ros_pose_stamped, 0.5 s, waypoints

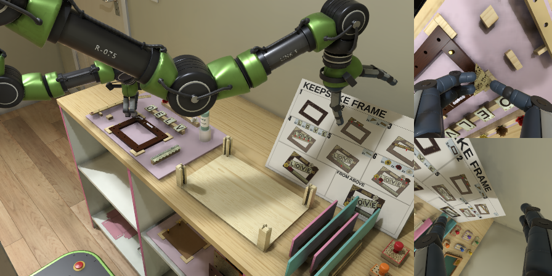R 722 -590 327, 61 -35 -71, 61 -36 71, 126, tips 0 -75 146, 12 74 147, -12 74 147. L 511 139 41, 0 1 -100, 72 69 0, 21, tips 0 19 129, 12 -19 131, -12 -19 131. Base. Camera -78 -876 769, 56 58 -60, 73 -69 1
right_pose: {position: {x: 0.7224, y: -0.5902, z: 0.3266}, orientation: {x: 0.801, y: 0.461, z: 0.190, w: 0.331}}
right_gripper: {position: 0.1261}
right_thumb: {thumb_x: 0.0000, thumb_y: -0.0749, thumb_z: 0.1456}
right_index: {index_x: 0.0115, index_y: 0.0737, index_z: 0.1467}
right_middle: {middle_x: -0.0115, middle_y: 0.0737, middle_z: 0.1467}
left_pose: {position: {x: 0.5107, y: 0.1388, z: 0.0410}, orientation: {x: -0.393, y: -0.920, z: -0.002, w: 0.003}}
left_gripper: {position: 0.0212}
left_thumb: {thumb_x: 0.0000, thumb_y: 0.0195, thumb_z: 0.1292}
left_index: {index_x: 0.0115, index_y: -0.0187, index_z: 0.1308}
left_middle: {middle_x: -0.0115, middle_y: -0.0190, middle_z: 0.1310}
base: {forward: 0.0000, left: 0.0000, turn_left: 0.000}

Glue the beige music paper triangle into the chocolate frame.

right_pose: {position: {x: 0.7213, y: -0.5897, z: 0.3274}, orientation: {x: 0.801, y: 0.461, z: 0.191, w: 0.331}}
right_index: {index_x: 0.0115, index_y: 0.0736, index_z: 0.1468}
right_middle: {middle_x: -0.0115, middle_y: 0.0736, middle_z: 0.1468}
left_pose: {position: {x: 0.5203, y: 0.1266, z: 0.0323}, orientation: {x: -0.393, y: -0.920, z: -0.001, w: 0.001}}
left_gripper: {position: 0.0063}
left_thumb: {thumb_x: 0.0000, thumb_y: 0.0160, thumb_z: 0.1275}
left_index: {index_x: 0.0115, index_y: -0.0156, index_z: 0.1297}
left_middle: {middle_x: -0.0115, middle_y: -0.0149, middle_z: 0.1292}
base: {forward: 0.0000, left: 0.0001, turn_left: 0.000}
